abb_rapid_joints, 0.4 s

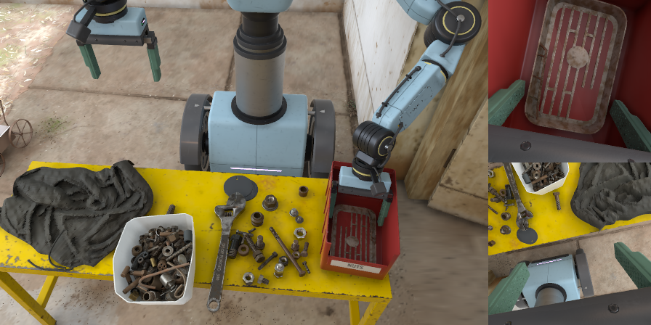R joints 94 44 -79 96 -86 103 -127, 470 -229 403, 0 0 -100, 0 -100 0, 110. L joints 59 43 -96 81 53 -46 48, 509 271 32, 34 -4 -94, -11 -99 1, 110. Torso joints 49. Camera 1082 63 853, -66 -7 -75, -9 100 -2
T_ROB_R: MoveAbsJ [94.0,43.9,-79.0,95.9,-85.6,103.4,-127.3], vmax, fine, tool0;
T_ROB_R: g_MoveTo 110.0;
T_ROB_L: MoveAbsJ [59.4,43.2,-96.3,80.9,53.3,-45.5,48.0], vmax, fine, tool0;
T_ROB_L: g_MoveTo 110.0;
Set_torso [49.4];

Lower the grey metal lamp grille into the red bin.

T_ROB_L: MoveAbsJ [67.6,49.3,-95.6,93.0,57.6,-54.3,48.7], vmax, fine, tool0;
